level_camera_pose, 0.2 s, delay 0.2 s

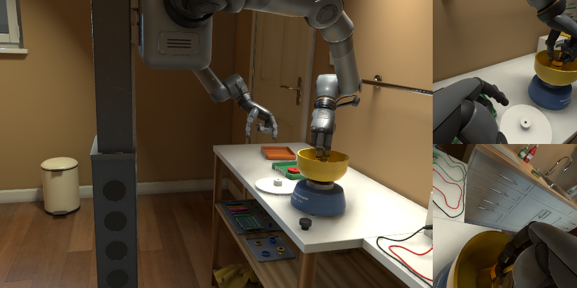R 335 318 1129, 0 100 0, -35 0 -94, 23, tips 18 25 123, 25 64 124, 6 65 125, -13 42 56. L 171 319 1355, -4 84 -54, -100 -8 -5, 51, tips 17 0 124, 28 -92 125, 6 -44 75, -13 -41 66. Base. Camera 1248, 1 25 97, 100 -3 0
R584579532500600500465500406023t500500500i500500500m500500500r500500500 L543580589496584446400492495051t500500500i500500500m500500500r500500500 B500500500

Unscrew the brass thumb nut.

R583579533500600500527500404000t501525492i499490497m500486494r500500501 L543580589496584446400493495051i501500500
